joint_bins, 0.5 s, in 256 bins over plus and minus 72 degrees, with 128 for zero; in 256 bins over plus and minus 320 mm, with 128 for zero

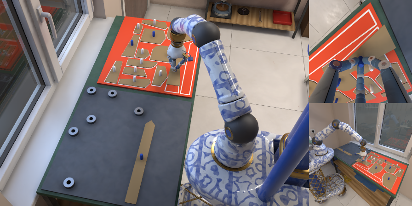R joints 53 50 -10 78 10 53 -89, 346 -476 94, 0 1 -100, 92 40 0, 9, tips 0 -12 146, 12 7 146, -10 5 146. Torso joints 520. Base. Camera 238 661 1233, 12 -61 -78, -98 -19 0

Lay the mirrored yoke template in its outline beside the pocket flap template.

128 133 128 126 128 125 130 0 128 128 128 128 128 128 128 128 128 128 128 128 128
